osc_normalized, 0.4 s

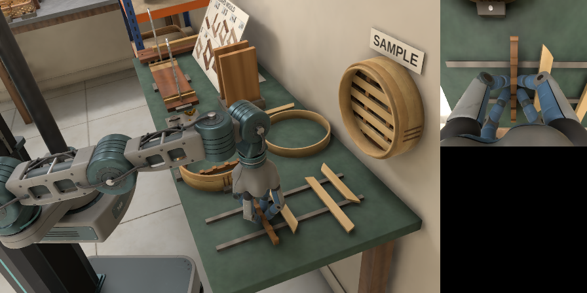R 548 -52 28, 1 0 -100, 94 -35 0, 20, tips 0 -19 158, 20 0 158, 0 20 158, -20 0 158. Base. Camera 624 -701 720, -17 79 -59, 98 11 -15

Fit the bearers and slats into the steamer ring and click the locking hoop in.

[0.000, 0.000, 0.023, 0.000, 0.000, 0.000, 0.99, 0.000, 0.103, -0.062, -0.151, 0.000, -0.100, 0.000, -0.153, -0.097, 0.144, 0.000, -0.092, 0.000, 0.000, 0.000]
